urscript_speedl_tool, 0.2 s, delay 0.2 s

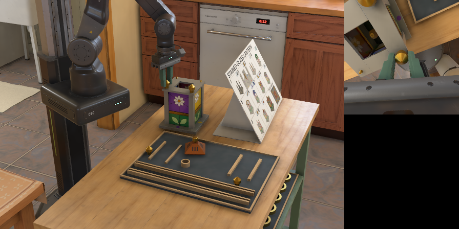R -33 763 1763, 0 100 0, -70 0 -71, 24. Base. Camera 958, -1 46 89, 100 1 0

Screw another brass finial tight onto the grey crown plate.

speedl(in_tool([-0.001, -0.002, 0.000, 0.01, 0.00, 2.16]), a=5)
rq_move(255)
set_base([0.000, 0.000, 0.00])
